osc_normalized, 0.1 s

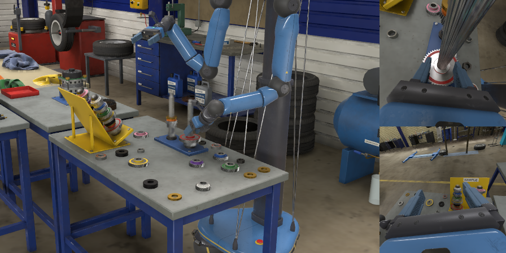R 460 -357 493, 91 28 -31, 30 -95 0, 94. L 383 -54 97, 0 -74 -67, -100 0 0, 54. Base. Camera 1770 1694 815, -59 -75 -30, -79 62 1

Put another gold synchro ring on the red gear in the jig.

[0.000, 0.000, 0.000, 0.000, 0.000, 0.000, -1.00, 0.004, 0.072, 0.042, 0.000, 0.000, 0.000, -0.50, 0.000, 0.000, 0.000]
